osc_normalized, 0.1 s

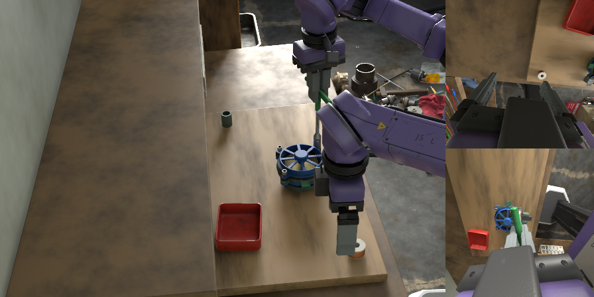R 411 -113 216, 0 1 -100, -94 -35 0, 11. L 410 261 206, 0 0 -100, 0 -100 0, 94. Base. Camera 538 1027 982, 6 -78 -62, -100 -2 -7

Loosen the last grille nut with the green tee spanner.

[0.000, 0.000, 0.000, 0.000, 0.000, 0.000, 0.44, 0.000, 0.000, 0.000, 0.000, 0.000, 0.000, -1.00, 0.000, 0.000, 0.000]
